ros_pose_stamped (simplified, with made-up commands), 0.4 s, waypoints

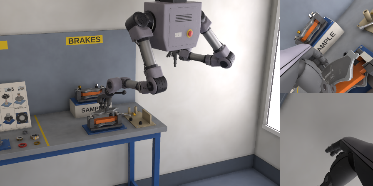R 418 -400 1178, 42 -11 -90, 87 -22 43, 96, tips 15 -12 123, 26 105 124, 5 106 125, -16 106 122, -40 102 103. L 299 274 975, 6 21 -98, -97 25 -1, 41, tips 15 -18 124, 23 -74 125, 5 -74 125, -12 -42 56, -28 -40 51. Base. Camera -1526 1434 1783, 75 -59 -31, -62 -79 1
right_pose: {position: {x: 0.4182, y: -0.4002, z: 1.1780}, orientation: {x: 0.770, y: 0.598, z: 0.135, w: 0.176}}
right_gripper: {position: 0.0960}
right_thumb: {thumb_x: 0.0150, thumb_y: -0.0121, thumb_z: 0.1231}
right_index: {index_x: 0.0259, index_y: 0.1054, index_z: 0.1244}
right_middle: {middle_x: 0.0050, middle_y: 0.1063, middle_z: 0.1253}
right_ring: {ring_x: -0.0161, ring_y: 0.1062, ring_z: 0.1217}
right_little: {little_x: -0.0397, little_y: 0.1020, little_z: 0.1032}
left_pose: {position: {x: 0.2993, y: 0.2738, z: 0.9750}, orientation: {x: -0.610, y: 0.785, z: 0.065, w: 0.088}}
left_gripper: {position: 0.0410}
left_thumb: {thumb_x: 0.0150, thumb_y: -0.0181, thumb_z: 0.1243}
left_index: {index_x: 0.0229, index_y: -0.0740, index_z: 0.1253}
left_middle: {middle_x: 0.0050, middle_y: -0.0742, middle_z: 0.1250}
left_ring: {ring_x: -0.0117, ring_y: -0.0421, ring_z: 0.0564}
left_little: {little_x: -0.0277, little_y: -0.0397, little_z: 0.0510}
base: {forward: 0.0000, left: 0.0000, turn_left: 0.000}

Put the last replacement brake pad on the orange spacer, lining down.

right_pose: {position: {x: 0.4183, y: -0.4000, z: 1.1780}, orientation: {x: 0.770, y: 0.598, z: 0.135, w: 0.176}}
right_thumb: {thumb_x: 0.0150, thumb_y: -0.0120, thumb_z: 0.1231}
left_pose: {position: {x: 0.3003, y: 0.2744, z: 0.9638}, orientation: {x: -0.606, y: 0.784, z: 0.093, w: 0.097}}
left_gripper: {position: 0.0260}
left_thumb: {thumb_x: 0.0178, thumb_y: -0.0532, thumb_z: 0.1130}
left_index: {index_x: 0.0220, index_y: -0.0555, index_z: 0.1210}
left_middle: {middle_x: 0.0050, middle_y: -0.0562, middle_z: 0.1190}
left_ring: {ring_x: -0.0115, ring_y: -0.0414, ring_z: 0.0569}
left_little: {little_x: -0.0273, little_y: -0.0394, little_z: 0.0518}
base: {forward: 0.0000, left: -0.0001, turn_left: 0.000}
